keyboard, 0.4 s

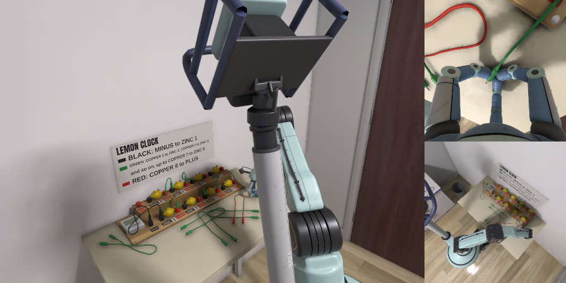R 190 697 1099, -15 98 -13, 77 20 60, 7, tips 0 -16 132, 9 6 131, -4 6 131. Base. Camera 697, -1 34 94, 100 4 0

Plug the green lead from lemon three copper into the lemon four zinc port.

> z4 thumb 0 -7 2 index 4 4 2 middle -4 6 3
